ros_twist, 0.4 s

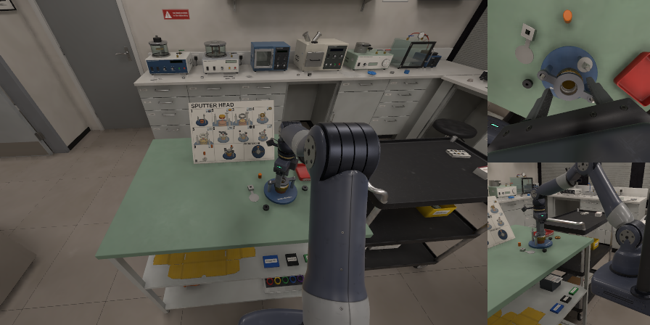R 594 23 84, 0 0 -100, 87 -50 0, 69. Base. Head 3 40. Camera 26 157 649, 76 3 -65, 4 -100 0

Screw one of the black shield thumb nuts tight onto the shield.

twist: {linear: {x: 0.018, y: -0.105, z: 0.040}, angular: {x: 0.00, y: 0.00, z: 0.31}}
gripper: {position: 0.037}
cmd_vel: {linear: {x: 0.000, y: 0.000}, angular: {z: 0.000}}
head: {pan: 0.00, tilt: 0.00}
